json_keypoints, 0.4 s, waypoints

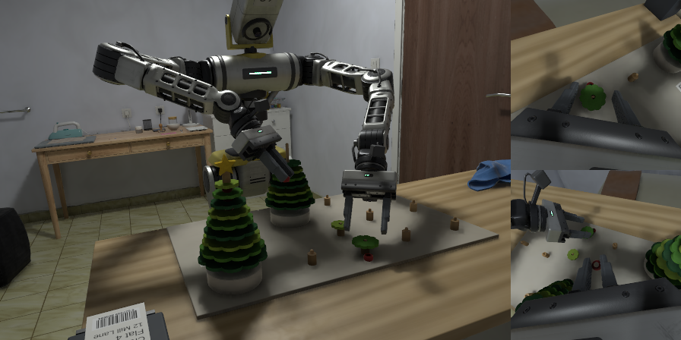R 518 -125 172, 59 39 -71, 55 -84 0, 17. L 640 -5 68, 51 -49 -71, -70 -71 0, 62. Base. Camera 1219 -460 377, -91 34 -24, 37 93 -6
{"right": {"points": [446.4, -171.1, 256.2, 507.6, -109.2, 171.6, 527.8, -140.3, 171.6]}, "left": {"points": [579.2, 54.1, 153.2, 611.3, -34.2, 68.0, 668.7, 24.3, 68.4]}, "base": [0.0, 0.0, 0.000]}

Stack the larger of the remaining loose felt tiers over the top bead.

{"right": {"points": [408.4, -175.6, 298.6, 439.5, -94.8, 214.1, 466.0, -111.1, 214.0]}, "left": {"points": [579.2, 54.0, 152.6, 611.1, -34.4, 67.5, 668.6, 24.2, 67.8]}}
